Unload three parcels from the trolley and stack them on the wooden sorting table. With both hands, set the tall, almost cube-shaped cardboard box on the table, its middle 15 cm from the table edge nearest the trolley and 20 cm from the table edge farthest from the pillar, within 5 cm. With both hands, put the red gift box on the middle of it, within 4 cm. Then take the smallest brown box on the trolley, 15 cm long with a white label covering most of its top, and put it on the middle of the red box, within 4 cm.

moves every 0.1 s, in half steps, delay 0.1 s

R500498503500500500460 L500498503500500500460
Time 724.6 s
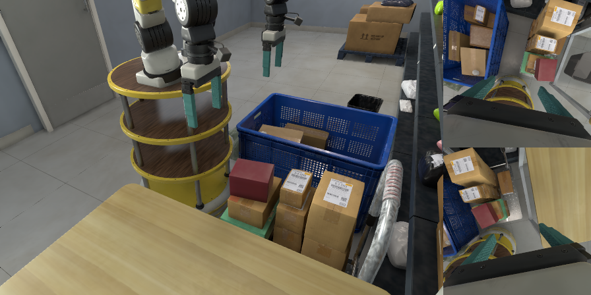C535 R485591420500600500449500414110e445477485 L546596516500600500449500414110e508474575

R510508501498500496460 L505508497497500497460
R525524499497500492460 L518524486494500495460
R545542495495498488460 L533542476490502491500
R562558491495498482460 L546556466486502485460
R573568490493498478460 L552564460483502483460
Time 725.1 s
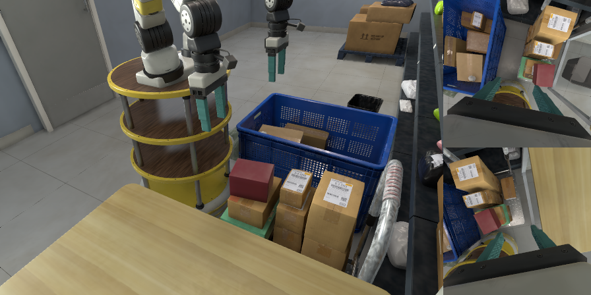C535 R493599419507600498450502413070e447479482 L552603511505600495448498414072e511476572

R577572489492498476460 L554568455482504481460
R582574490490496475460 L557570454479504481460
R581574487490498475473 L557570454479504481476
R581574487490498475500 L557568454480502480500
R581572487491498474500 L557568454480502480500
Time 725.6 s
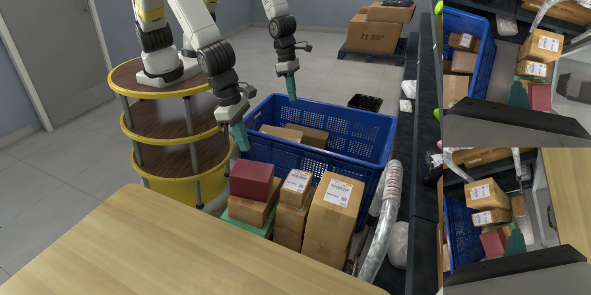C535 R515619415529595491453506412000e452491469 L567623499521595478445493417000e519487558

R580572488491498474500 L557568454480504480500
R580572488490498475500 L557568454480504480500
R583572488490498475500 L557568454482502481500
R583572488491496474500 L558568453481502483500
R580572488491496474500 L557568454479504481500
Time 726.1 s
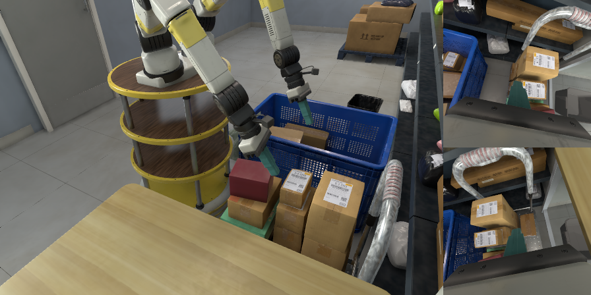C535 R537640411550585485457510410000e455512453 L583642485536585462441489420000e524505541

R579570487490498475500 L556568456480502480500
R580570488490498475500 L557566454480502480500
R580570488491498474500 L555566453480504480500
R576566487491498474500 L553562459482502481500
R569560489492498476500 L547556462482502484500
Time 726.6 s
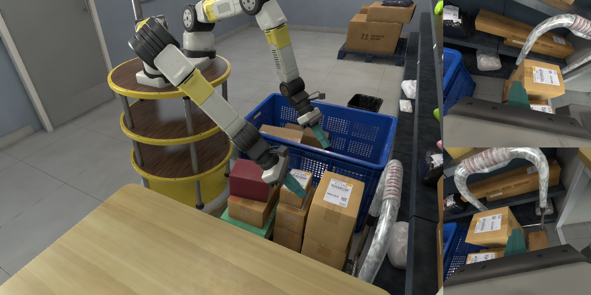C535 R559661408568571481462512408000e453546441 L599662473548570447437486424000e530532529

R555548493492498482500 L539546468485502487500e508594485
R539536495494500486500 L530534479489502488500e502574489
R524520497495500490500 L515518486
R508506500498500496500 L505506497497500497500
L500498500
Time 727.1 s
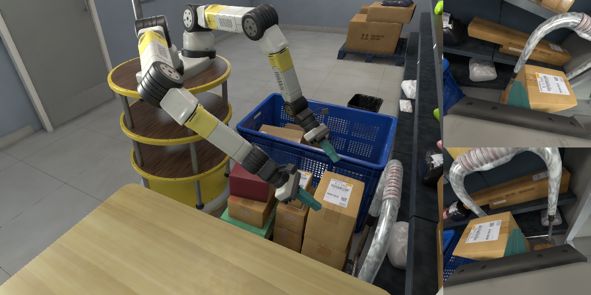C535 R571671406577560479464513407000e453574440 L607672466553560441434485426000e533552526

hold
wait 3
R499496504 L500496503
hold
hold
R501500501 L500500500
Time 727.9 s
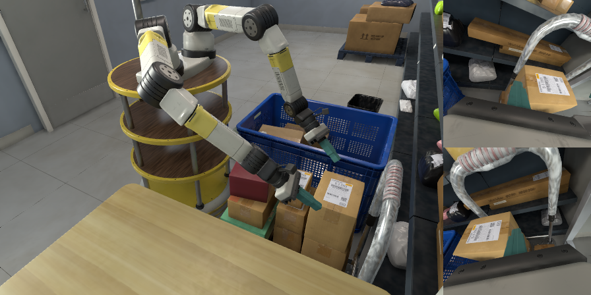C535 R571671406577560479464513407000e452575440 L607671466553560440434485426000e533553526

R508514500 L505514494
R518530498 L512532487
R527544494 L517546481
R531550493 L521550479
R531548493 L520550480
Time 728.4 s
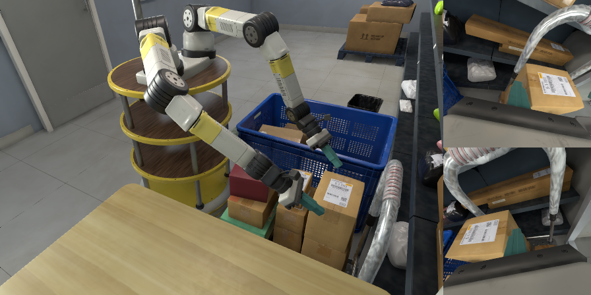C535 R575678405577560479464513407000e456582443 L609678463553560440434485426000e534561526

R527542497 L516544479
R525532509 L506532476
R525522520 L494520471
R520510526 L486508471499500499500
R514500526 L486502477
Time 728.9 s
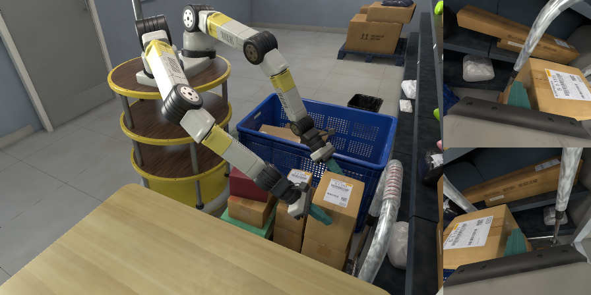C535 R582689405577560479464513407000e465596450 L612689455553560440434485426000e534577528

R510498522 L488498481
R513498528 L485498478
R513500528501498499500
hold
hold
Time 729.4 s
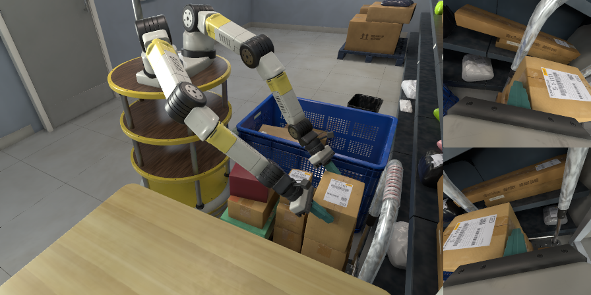C535 R584689407576560476462511408000e467594450 L611690453555560442435486425000e530579526

R511486523 L488484484
R510470525 L486468485
R510448525 L488446484
R509434526 L486430485
R509420526 L485416484e500428492
